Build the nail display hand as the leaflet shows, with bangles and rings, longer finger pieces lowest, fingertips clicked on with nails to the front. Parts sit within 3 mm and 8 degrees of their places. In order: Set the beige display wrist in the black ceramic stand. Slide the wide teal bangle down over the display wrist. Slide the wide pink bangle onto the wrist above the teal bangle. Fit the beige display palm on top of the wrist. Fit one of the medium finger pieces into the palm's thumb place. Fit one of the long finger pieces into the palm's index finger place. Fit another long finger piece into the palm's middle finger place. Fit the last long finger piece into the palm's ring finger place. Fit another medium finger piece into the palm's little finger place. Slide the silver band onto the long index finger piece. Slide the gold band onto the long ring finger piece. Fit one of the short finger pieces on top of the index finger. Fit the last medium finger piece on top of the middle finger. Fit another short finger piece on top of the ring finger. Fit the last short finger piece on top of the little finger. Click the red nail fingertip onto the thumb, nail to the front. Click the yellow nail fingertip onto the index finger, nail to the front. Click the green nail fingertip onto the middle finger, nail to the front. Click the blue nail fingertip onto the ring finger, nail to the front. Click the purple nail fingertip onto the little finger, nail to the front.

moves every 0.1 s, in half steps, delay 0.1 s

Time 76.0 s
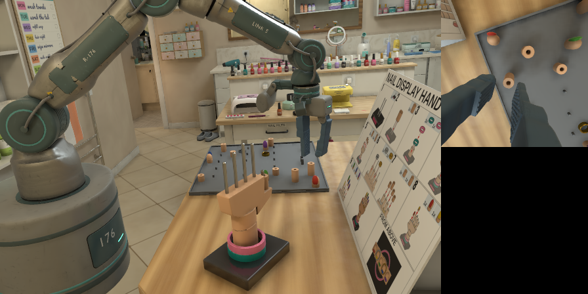C519 R550590472500600500425500566028e465482463

R496550499
R498538498
R499520496
R501504496
R499498496
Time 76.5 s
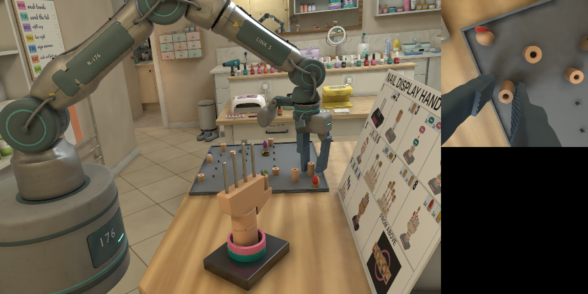C519 R550601472500600500425500566028e469487463

hold
R496498499500500500472
hold
hold
hold
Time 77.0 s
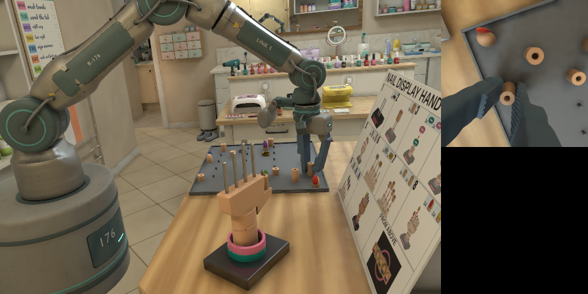C519 R550601472500600500425500566017e469487463

hold
hold
R495468493
R490438483
R479416463
R466416442
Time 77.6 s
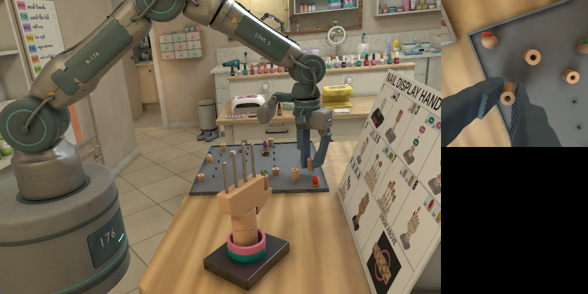C519 R550595471500600500425501566017e467484462

R459420427
R455426422500500502500
R454430420
R454432420500500502500
R452434416
